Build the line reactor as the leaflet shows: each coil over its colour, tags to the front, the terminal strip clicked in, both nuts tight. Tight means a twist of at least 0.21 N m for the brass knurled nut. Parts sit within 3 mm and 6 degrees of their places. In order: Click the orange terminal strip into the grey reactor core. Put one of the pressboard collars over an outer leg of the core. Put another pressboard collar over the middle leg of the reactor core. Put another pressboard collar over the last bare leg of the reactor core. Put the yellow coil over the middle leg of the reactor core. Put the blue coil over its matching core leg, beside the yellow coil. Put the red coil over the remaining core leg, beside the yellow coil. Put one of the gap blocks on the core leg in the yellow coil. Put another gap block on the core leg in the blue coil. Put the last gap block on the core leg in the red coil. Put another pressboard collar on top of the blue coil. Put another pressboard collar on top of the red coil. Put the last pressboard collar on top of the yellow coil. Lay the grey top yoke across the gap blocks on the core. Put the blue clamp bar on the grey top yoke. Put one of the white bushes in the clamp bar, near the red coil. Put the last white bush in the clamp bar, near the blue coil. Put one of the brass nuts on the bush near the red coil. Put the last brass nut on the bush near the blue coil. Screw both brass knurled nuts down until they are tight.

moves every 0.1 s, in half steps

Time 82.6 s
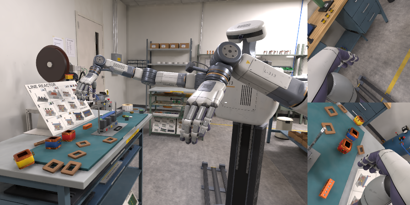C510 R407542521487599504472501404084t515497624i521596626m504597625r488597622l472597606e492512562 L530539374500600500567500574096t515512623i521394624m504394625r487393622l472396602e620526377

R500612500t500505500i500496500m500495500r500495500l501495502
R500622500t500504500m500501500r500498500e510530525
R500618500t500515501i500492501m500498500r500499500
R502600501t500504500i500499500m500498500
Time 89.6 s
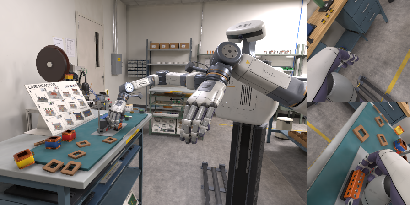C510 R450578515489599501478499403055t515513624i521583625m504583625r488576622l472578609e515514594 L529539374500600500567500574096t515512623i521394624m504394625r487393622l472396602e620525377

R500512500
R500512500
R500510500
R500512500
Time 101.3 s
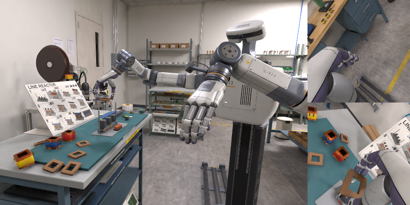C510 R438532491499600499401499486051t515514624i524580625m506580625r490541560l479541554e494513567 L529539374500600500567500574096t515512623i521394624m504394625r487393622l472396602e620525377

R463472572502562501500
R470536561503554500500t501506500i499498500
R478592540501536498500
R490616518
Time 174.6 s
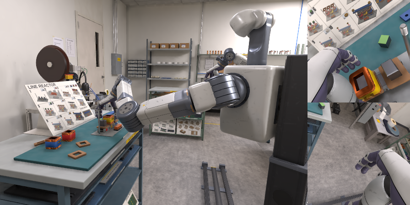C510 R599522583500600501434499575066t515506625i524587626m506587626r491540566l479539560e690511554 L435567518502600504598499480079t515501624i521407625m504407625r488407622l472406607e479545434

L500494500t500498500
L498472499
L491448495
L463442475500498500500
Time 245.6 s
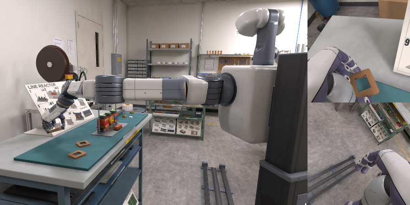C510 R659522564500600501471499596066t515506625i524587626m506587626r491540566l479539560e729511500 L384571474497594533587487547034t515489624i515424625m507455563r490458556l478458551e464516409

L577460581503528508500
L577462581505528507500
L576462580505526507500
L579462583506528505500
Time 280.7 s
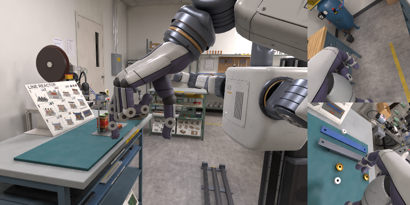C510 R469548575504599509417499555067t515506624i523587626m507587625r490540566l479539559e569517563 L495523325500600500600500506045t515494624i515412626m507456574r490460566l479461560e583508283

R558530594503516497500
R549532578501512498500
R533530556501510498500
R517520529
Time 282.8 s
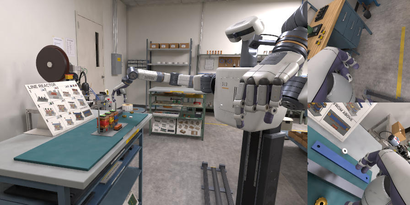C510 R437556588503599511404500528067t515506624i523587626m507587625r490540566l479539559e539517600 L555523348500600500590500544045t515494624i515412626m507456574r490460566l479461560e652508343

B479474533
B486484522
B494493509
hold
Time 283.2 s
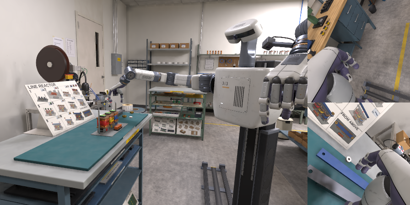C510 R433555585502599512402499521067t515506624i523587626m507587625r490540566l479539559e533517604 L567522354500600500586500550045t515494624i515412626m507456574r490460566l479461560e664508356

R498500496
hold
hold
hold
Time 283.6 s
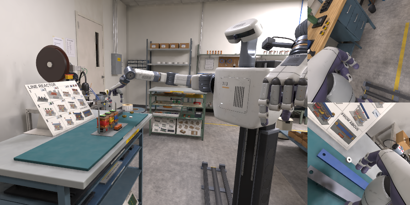C510 R433555585502599512402499522067t515506624i523587626m507587625r490540566l479539559e533517604 L567523353500600500587500550045t515494624i515412626m507456574r490460566l479461560e664508355

hold
hold
hold
hold
hold
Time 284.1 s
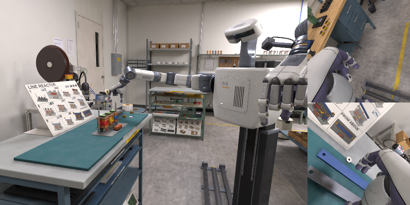C510 R433555585502599512402499522067t515506624i523587626m507587625r490540566l479539559e533517604 L567523353500600500587500550045t515494624i515412626m507456574r490460566l479461560e664508355

R502514501
R503530500
R506552500
R506564500
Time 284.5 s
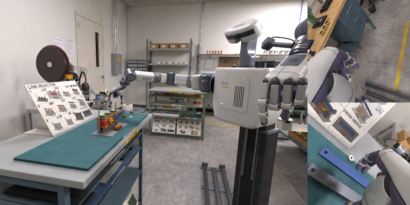C510 R434560585502599512402499522067t515506624i523587626m507587625r490540566l479539559e534517605 L567523353500600500587500550045t515494624i515412626m507456574r490460566l479461560e664508355

R504564501
R503550500
R501528498
hold
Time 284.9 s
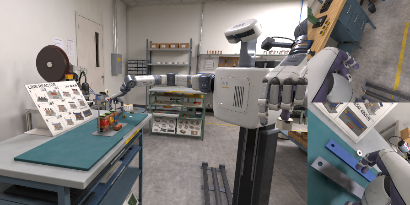C510 R434570585502599512402500522067t515506624i523587626m507587625r490540566l479539559e534517605 L567523353500600500587500550045t515494624i515412626m507456574r490460566l479461560e664508355

hold
hold
R497508519504500498500t500511500i500489500m500489500
R498518536507502498500i500496500m500495500
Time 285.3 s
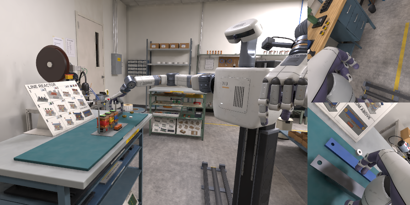C510 R434571587503599513402500522055t515512624i523581626m507582625r490540566l479539559e534517605 L567523353500600500587500550045t515494624i515412626m507456574r490460566l479461560e664508355

R497534540510502498500t500504500i500498500m500497500
R499544531508502499500t500503500i500496500m500496500
R500544516t501511499i500492499m500493499r500500499
R500534506t500503500i500496500m500496500r500500501
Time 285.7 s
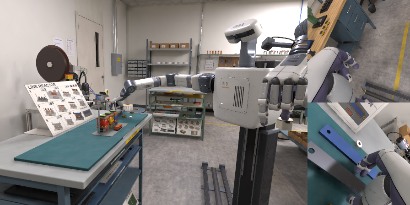C510 R434579592503598517403499523040t515521624i523576625m507576625r490540565l479539559e534517605 L567523353500600500587500550045t515494624i515412626m507456574r490460566l479461560e664508355

R500518500t500510499i500495499m500495499r500500499
Rt499496500i500501500m500501500r500500501
hold
Rt500494501m500502501
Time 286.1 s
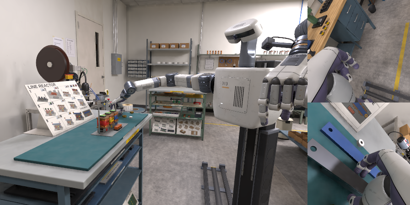C510 R434580592503598517403499523043t515519624i523576625m507576625r490540566l479539559e534518605 L567523353500600500587500550045t515494624i515412626m507456574r490460566l479461560e664508355

hold
Rt500504500i500496500m500496500
Rt500506500m500495500
Ri500496500m500495500
Rt500504500i500496500m500495500
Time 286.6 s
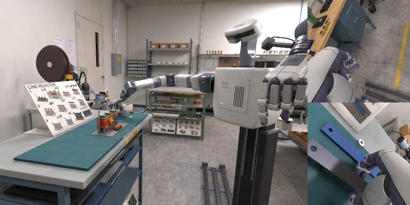C510 R434580592503598517403499523035t515522624i523572625m507572625r490540566l479539559e534518605 L567523353500600500587500550045t515494624i515412626m507456574r490460566l479461560e664508355

Rt500504500i500496500m500495500
Rt500504500i500496500m500495500
Rt500504500i500496500m499500500
Rt500504500i500496500
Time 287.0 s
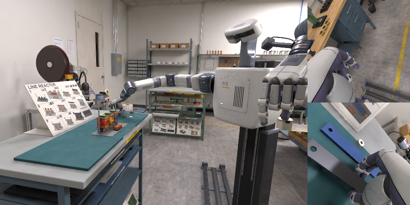C510 R434580592503598517403499523027t515526624i523568625m506568626r490540566l479539559e534518605 L567523353500600500587500550045t515494624i515412626m507456574r490460566l479461560e664508355

Rt500499500i500501500m500499500
Rt501513496i499494498m500492497r500501498l500500499
Rt503528490i498486496m500485495r500500497l500500497
Rt504537484i498481494m499480492r500500497
Rm499481492r500500497l501501498
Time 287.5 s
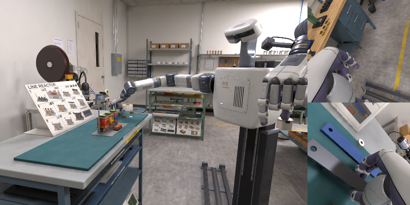C510 R434580592503598517403499523022t515529624i523566625m506566625r490540563l479540556e534518605 L567523353500600500587500550045t515494624i515412626m507456574r490460566l479461560e664508355

Rt504536484i498481494m499481492r500500497l501501498
Rr500500497l501501498
Rr500500497l500500498
hold
Rr500501497l500500498
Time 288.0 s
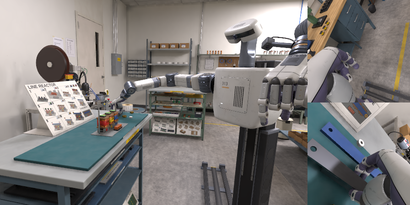C510 R434580592503598517403499523022t515529624i523566625m506566625r490540559l479540554e534518605 L567523353500600500587500550045t515494624i515412626m507456574r490460566l479461560e664508355

hold
hold
Rr500501499l500501499
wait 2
R498482496r499501499
R493462486
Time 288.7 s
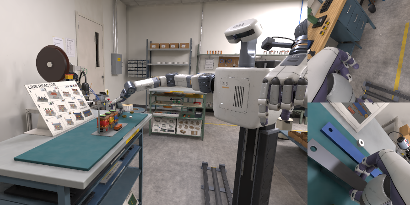C510 R434580592504598517403499523022t515529624i523566625m506566625r490542557l478542552e534518605 L567523353500600500587500550045t515494624i515412626m507456574r490460566l479461560e664508355

R479444460
R467434434
R458432412
R453436405500500500500
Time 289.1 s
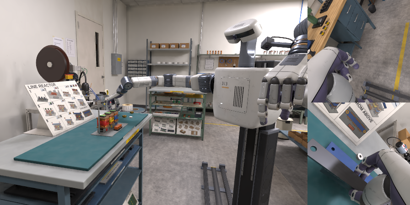C510 R427569579503598517403499523022t515529624i523566625m506566625r490542556l478542551e524519598 L567523353500600500587500550045t515494624i515412626m507456574r490460566l479461560e664507355

R453442402
R460446403e435500443
R468444400e443494444
R476442397e447490442
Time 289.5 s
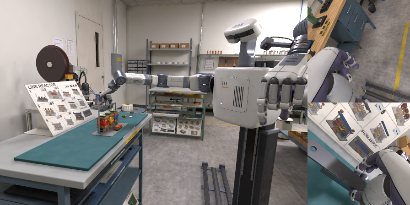C510 R420560561504598517403500523022t515529624i523566625m506566625r490542556l478542551e513519587 L566523353500600500587500550045t515494624i515412626m507456574r490460566l479461560e664507355

R489444394e453490445
R500446394e457490449
R513446394e466486451
R523446395e470488455
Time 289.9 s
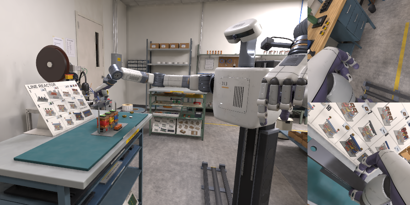C510 R419552543504598517403500523022t515529624i523566625m506566625r490542556l478542551e508517580 L566523353500600500587500550045t515494624i515412626m507456574r490460566l479461560e664507355

R533446396498498499500e470486455
R536452399e473484455 Le502496501
R539462401e474484453
R538476405501500498500e476490452
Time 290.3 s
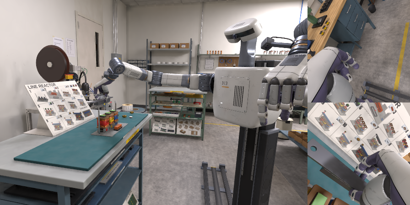C510 R426544524504599517402500522022t515529624i524566625m506566625r490542556l478542551e503515571 L567523353500600500587500550045t515494624i515412626m507456574r490460566l479461560e664507355

R528498429e482498463
R518518455e492504482
R510520482
hold
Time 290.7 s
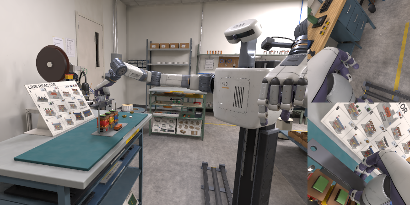C510 R430546514505598517402501522022t515529624i524566625m506566625r490542556l478542551e500515567 L566523353500600500587500550045t515494624i515412626m507456574r490460566l479461560e664507355

hold
hold
hold
hold
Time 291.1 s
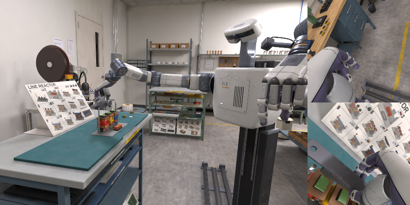C510 R430547514505598517402501522022t515529624i524566625m506566625r490542556l478542551e500515567 L566523353500600500587500550045t515494624i515412626m507456574r490460566l479461560e664507355

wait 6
R503492500
hold
hold
R513492506
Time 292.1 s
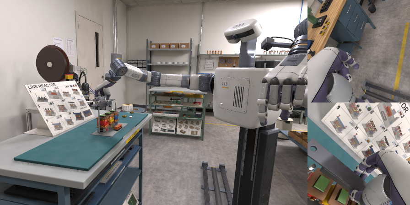C510 R430547514505598517402501522022t515529624i524566625m506566625r490542556l478542551e500515567 L566523353500600500587500550045t515494624i515412626m507456574r490460566l479461560e664507355

R523494513
R531494516
R528494517
R519496509
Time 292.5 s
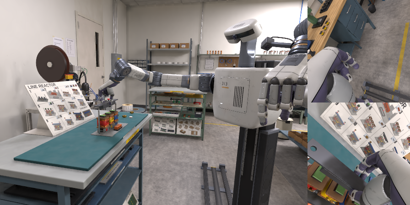C510 R435547517504598517402501522022t515529624i524566625m506566625r490542556l478542551e502516571 L566523353500600500587500550045t515494624i515412626m507456574r490460566l479461560e664507355

hold
hold
hold
hold
R503494500
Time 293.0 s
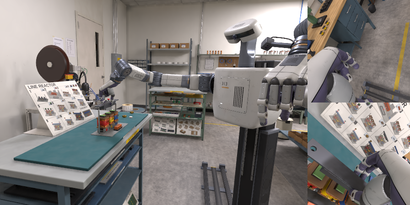C510 R435547517505598517402501522022t515529624i524566625m506566625r490542556l478542551e503516572 L566523353500600500587500550045t515494624i515412626m507456574r490460566l479461560e664507355

hold
hold
R500494500500498503500t502536483r500501499l500500499
hold
R500496500
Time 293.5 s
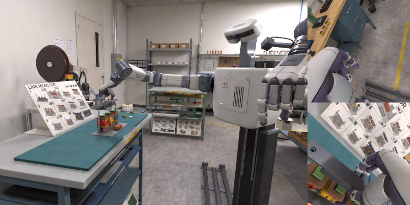C510 R435547517504598517402500521022t514529624i524566625m506566626r490543556l478542551e503516572 L566523353500600500587500550045t515494624i515412626m507456574r490460566l479461560e664507355

hold
hold
R503492500
R503492500
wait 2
R501492498500502500500
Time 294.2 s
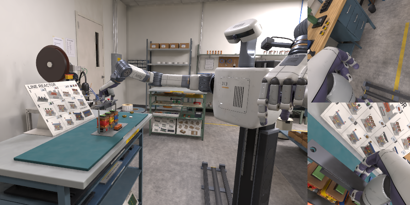C510 R435548517504598517402500521022t514529624i524566625m506566626r490543555l478542551e503516572 L566523353500600500587500550045t515494624i515412626m507456574r490460566l479461560e664507355

R503492497500504500500
hold
hold
R503492500
hold
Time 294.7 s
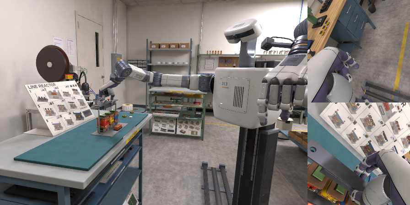C510 R435547517504598517403500523022t514529624i524566625m506566626r490543555l478542551e503516572 L566523353500600500587500550045t515494624i515412626m507456574r490460566l479461560e664507355

Rt504535484i498481493m500480491
hold
hold
R503498500502502501500
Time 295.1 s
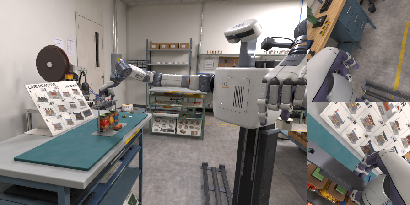C510 R435547517504598517403500523022t515529624i525565625m508566626r490543555l478542551e503516572 L566523353500600500587500550045t515494624i515412626m507456574r490460566l479461560e664507355

R503504500
R503506500
R501504498
hold
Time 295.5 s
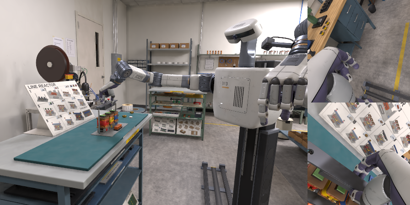C510 R435548517503598517403499524022t514529624i525565625m508566626r490543555l478542551e503517572 L567523353500600500587500550045t515494624i515412626m507456574r490460566l479461560e664507355

hold
Rt505536484i496482493m497480490
hold
hold
R502496501
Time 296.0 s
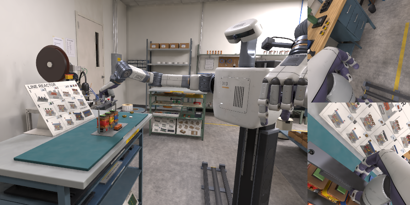C510 R435548517503598517403499524022t514529624i523565625m507567625r490543555l478542551e503517572 L567523353500600500587500550045t515494624i515412626m507456574r490460566l479461560e664507355

R502490501
R502486501t507536484
R500482500
hold
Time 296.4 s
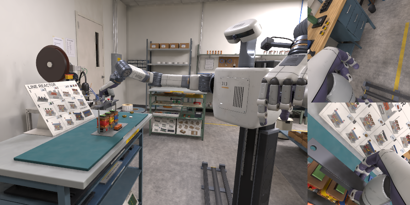C510 R435547517504598518403500524022t517529624i523566625m507566625r490543555l478542551e503516572 L566523353500600500587500550045t515494624i515412626m507456574r490460566l479461560e664507355

hold
hold
hold
hold
R502492501500492497500t502536483m498482491
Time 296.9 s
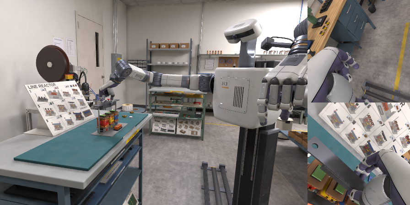C510 R435547517504598517403500524022t518529624i523566625m507565625r490543555l478542551e503516571 L566523353500600500587500550045t515494624i515412626m507456574r490460566l479461560e664507355

R502494501497484495500
R500494503497486495500
R502494501
hold
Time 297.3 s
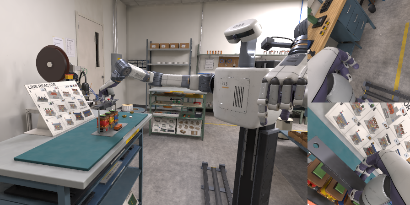C510 R435547517506598517401503516022t517529624i523566625m505565625r490543555l478542551e503516573 L566523353500600500587500550045t515494624i515412626m507456574r490460566l479461560e664507355

hold
R503494497500496500500t501536484m500482492
hold
R504494498498496499500
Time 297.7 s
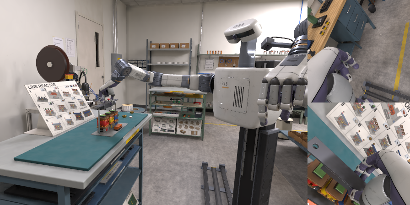C510 R435547517505598517401503515022t516529624i523566625m505565625r490543555l478542551e504516573 L566523353500600500587500550045t515494624i515412626m507456574r490460566l479461560e664507355

hold
hold
hold
R501500498500502503500
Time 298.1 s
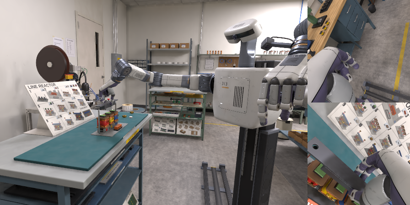C510 R435547517506599516401504514022t516529624i523566625m505565625r490543555l478542551e504516573 L566523353500600500587500550045t515494624i515412626m507456574r490460566l479461560e664507355

R500504497500506503500
R501506498t501536483
R501502498
hold
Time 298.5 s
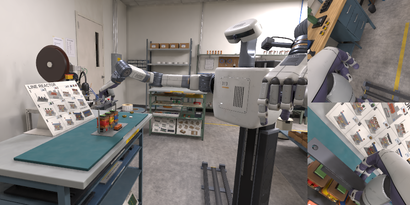C510 R435548517505599516401502517022t515529624i523566625m505566625r490543555l478542551e504517573 L567523353500600500587500550045t515494624i515412626m507456574r490460566l479461560e664507355

hold
hold
R501494498
R501486498503500500500
R500476500
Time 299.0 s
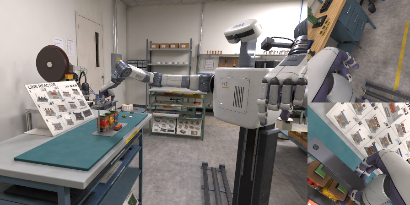C510 R435548517506598517401503517022t515529624i523566625m505566625r490543555l478542551e503517573 L566523353500600500587500550045t515494624i515412626m507456574r490460566l479461560e664507355

R500470500503502500500
R501476498t501535484
R501486496
R491492492
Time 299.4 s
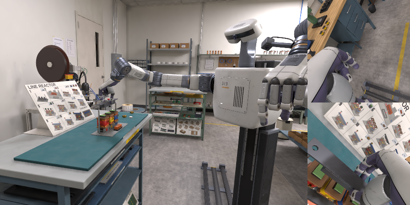C510 R435545517506598518402503518022t514529624i523566625m505566625r490543555l478542551e503516571 L567523353500600500587500550045t515494624i515412626m507456574r490460566l479461560e664507355

R482494487
R475494483e490492478
R476492482
R485492487
